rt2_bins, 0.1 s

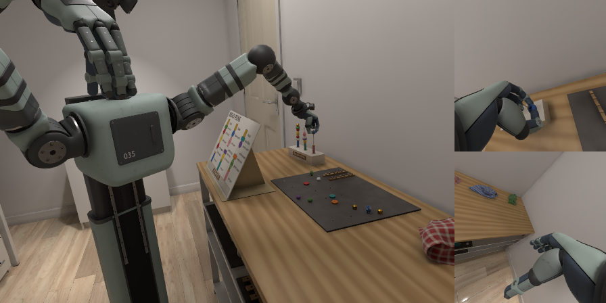R 516 -220 467, 0 0 -100, 100 0 0, 81, tips 13 -10 103, 18 89 104, 3 90 105, -11 90 102. L 244 736 161, 18 1 -98, 1 -100 -1, 5, tips 15 -26 90, 16 -49 92, 6 -37 54, -8 -35 48. Base. Camera 886 -377 482, -70 65 -28, 70 71 -9

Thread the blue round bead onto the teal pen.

0 128 128 128 128 128 128 0 128 128 128 128 128 128 128 128 128 128 128 128 115 140 132 128 128 121 255 128 128 128 128 128 128 128 128 128 128 128 128 128 128 128
